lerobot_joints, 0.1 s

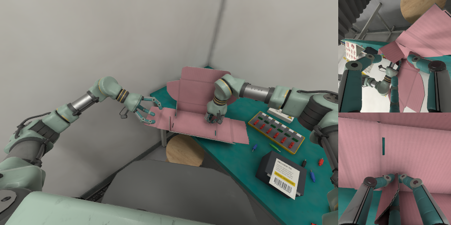R joints 82 28 -99 85 -124 91 151, 547 -149 817, 3 0 -100, 49 87 2, 0, tips 0 -8 145, 4 5 145, -5 4 146. L joints 47 48 -47 97 -93 82 64, 476 140 901, -2 -82 -57, 54 47 -70, 66, tips 0 41 147, 35 -21 146, -36 -20 147. Torso joints 342. Base. Head 9 49. Camera 96 13 1373, 64 10 -76, 15 -99 0
{"right_j1.pos": 82.3, "right_j2.pos": 28.5, "right_j3.pos": -98.6, "right_j4.pos": 85.3, "right_j5.pos": -124.0, "right_j6.pos": 90.8, "right_j7.pos": 150.6, "right_grip.pos": 0, "right_thumb_x.pos": 0.0, "right_thumb_y.pos": -7.7, "right_thumb_z.pos": 145.3, "right_index_x.pos": 3.6, "right_index_y.pos": 4.8, "right_index_z.pos": 145.4, "right_middle_x.pos": -5.4, "right_middle_y.pos": 3.9, "right_middle_z.pos": 145.9, "left_j1.pos": 46.6, "left_j2.pos": 48.1, "left_j3.pos": -47.4, "left_j4.pos": 97.0, "left_j5.pos": -93.3, "left_j6.pos": 81.6, "left_j7.pos": 64.2, "left_grip.pos": 47, "left_thumb_x.pos": 0.0, "left_thumb_y.pos": 41.0, "left_thumb_z.pos": 146.8, "left_index_x.pos": 35.4, "left_index_y.pos": -20.9, "left_index_z.pos": 146.4, "left_middle_x.pos": -35.8, "left_middle_y.pos": -20.3, "left_middle_z.pos": 146.7, "t1.pos": 342.0, "forward.pos": 0.0, "left.pos": 0.0, "turn_left.pos": 0.0, "pan.pos": 8.7, "tilt.pos": 49.4}

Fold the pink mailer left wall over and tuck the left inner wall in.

{"right_j1.pos": 80.8, "right_j2.pos": 26.7, "right_j3.pos": -99.3, "right_j4.pos": 80.8, "right_j5.pos": -121.9, "right_j6.pos": 91.0, "right_j7.pos": 147.3, "right_grip.pos": 30, "right_thumb_x.pos": 0.0, "right_thumb_y.pos": 22.0, "right_thumb_z.pos": 124.4, "right_index_x.pos": -29.3, "right_index_y.pos": -16.9, "right_index_z.pos": 110.3, "right_middle_x.pos": 28.9, "right_middle_y.pos": -16.4, "right_middle_z.pos": 111.1, "left_j1.pos": 25.5, "left_j2.pos": 55.4, "left_j3.pos": -36.5, "left_j4.pos": 101.9, "left_j5.pos": -81.1, "left_j6.pos": 70.0, "left_j7.pos": 77.3, "left_grip.pos": 47, "left_thumb_x.pos": 0.0, "left_thumb_y.pos": 41.2, "left_thumb_z.pos": 146.8, "left_index_x.pos": 35.2, "left_index_y.pos": -21.2, "left_index_z.pos": 146.5, "left_middle_x.pos": -35.3, "left_middle_y.pos": -20.7, "left_middle_z.pos": 146.7, "t1.pos": 340.9, "forward.pos": 0.0, "left.pos": 0.0, "turn_left.pos": 0.0, "pan.pos": 8.7, "tilt.pos": 49.4}
